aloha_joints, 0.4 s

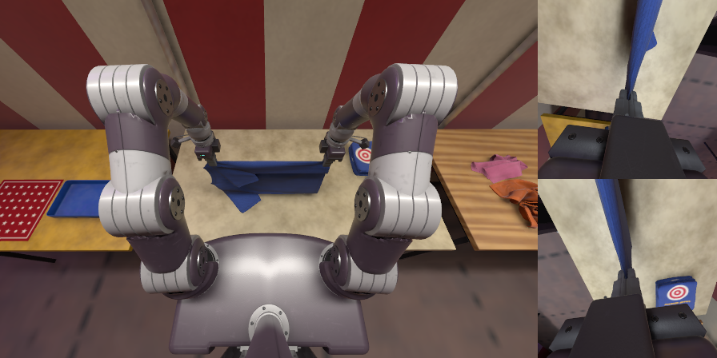R joints 5 24 18 104 0 33 -94, 440 -220 291, 1 0 -100, 100 0 1, 4. L joints 4 25 18 102 0 35 -94, 443 215 289, -1 0 -100, -100 -1 1, 4. Torso joints 857. Base. Head 0 60. Camera 9 0 916, 50 0 -87, 0 -100 0
[0.070, 0.438, 0.318, 1.781, 0.004, 0.614, -1.636, 0.04, 0.082, 0.420, 0.318, 1.809, 0.000, 0.584, -1.648, 0.04, 0.857, 0.000, 0.000, 0.000, 0.001, 1.049]

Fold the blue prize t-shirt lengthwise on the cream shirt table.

[0.070, 0.425, 0.317, 1.790, 0.003, 0.620, -1.636, 0.00, 0.083, 0.409, 0.317, 1.818, -0.001, 0.589, -1.648, 0.01, 0.857, 0.000, 0.000, 0.000, 0.002, 1.049]
